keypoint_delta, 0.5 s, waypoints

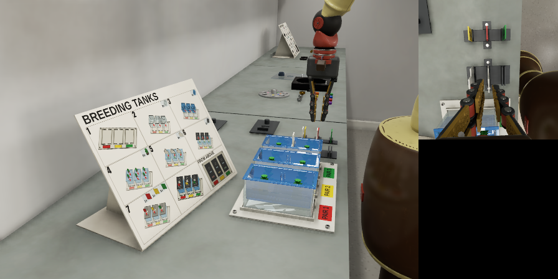R 342 347 1173, 0 100 -2, 95 0 -30, 16. Base. Camera 479, 0 34 94, 100 1 0

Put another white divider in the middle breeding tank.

R500549498501500503500500503 B500500500
